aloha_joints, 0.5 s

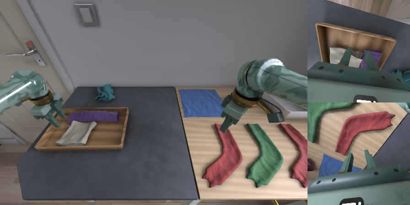R joints 89 57 -73 114 127 -121 57, 473 -267 134, 1 0 -100, -65 76 -1, 35. L joints 73 55 -57 77 110 -115 -36, 561 431 57, 0 0 -100, 100 0 0, 40. Torso joints 240. Base. Head 0 42. Camera 193 0 500, 74 0 -67, 0 -100 0
[1.267, 0.962, -0.987, 1.339, 1.925, -2.013, -0.622, 0.36, 1.552, 0.993, -1.267, 1.998, 2.215, -2.119, 0.999, 0.31, 0.240, 0.000, 0.000, 0.000, -0.002, 0.733]

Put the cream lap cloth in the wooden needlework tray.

[1.282, 0.959, -1.008, 1.343, 1.933, -2.010, -0.449, 0.36, 1.552, 0.993, -1.267, 1.998, 2.215, -2.119, 0.999, 0.31, 0.240, 0.000, 0.000, 0.000, -0.002, 0.734]
